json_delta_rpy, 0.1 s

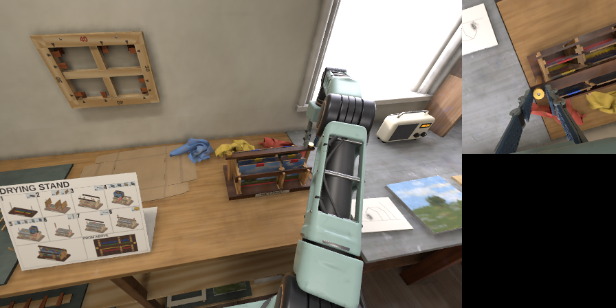R 625 -326 206, 0 0 -100, 7 100 0, 32. Base. Camera 3 123 747, 74 -11 -67, -15 -99 0

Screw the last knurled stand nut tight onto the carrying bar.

{"arm": {"position": {"x": -0.8, "y": -0.2, "z": 0.7}, "rotation": {"roll": 0.0, "pitch": 0.2, "yaw": 12.1}}}
